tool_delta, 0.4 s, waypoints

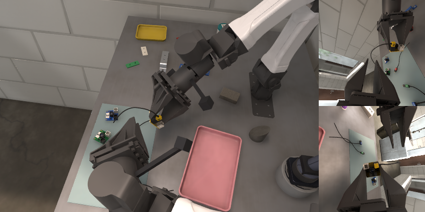R 8 524 352, -72 53 -46, -59 -81 0, 37. L -43 469 298, -22 20 95, 37 92 -11, 20. Camera 661, 2 80 60, 100 -2 0

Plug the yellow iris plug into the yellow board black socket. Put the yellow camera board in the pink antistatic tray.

R566428490559509503490 L478489493501495501499
